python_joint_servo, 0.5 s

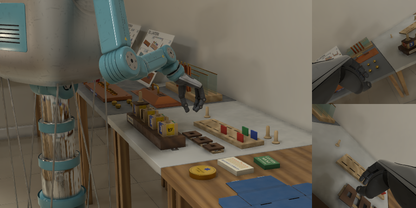R joints -22 24 -3 119 -8 -65 50, 325 -347 105, 2 -1 -100, 86 -51 3, 15, tips 16 32 124, 21 62 126, 5 62 125. L joints -18 72 -11 130 43 -38 32, 338 285 217, 0 -15 -99, -94 34 -5, 12, tips 15 -33 124, 21 -60 126, 4 -61 125. Torso joints 438. Base. Camera -1142 -1380 553, 75 61 -23, 63 -78 -3
right.servo_j([-0.380, 0.415, -0.045, 2.085, -0.138, -1.137, 0.871])
right.gripper.move(0.015)
right.move_thumb(0.016, 0.032, 0.124)
right.move_index(0.021, 0.062, 0.126)
right.move_middle(0.005, 0.062, 0.125)
left.servo_j([-0.309, 1.263, -0.195, 2.264, 0.753, -0.666, 0.555])
left.gripper.move(0.012)
left.move_thumb(0.015, -0.033, 0.124)
left.move_index(0.021, -0.060, 0.126)
left.move_middle(0.004, -0.061, 0.125)
torso.move(0.438)
base.move(0.000, 0.000, 0.000)

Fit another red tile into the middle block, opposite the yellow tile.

right.servo_j([-0.216, 0.602, 0.009, 1.694, 0.178, -0.878, 0.715])
right.gripper.move(0.016)
right.move_thumb(0.016, 0.031, 0.124)
left.servo_j([-0.310, 1.264, -0.194, 2.264, 0.754, -0.665, 0.556])
left.move_index(0.021, -0.061, 0.126)
base.move(0.000, 0.000, -0.001)
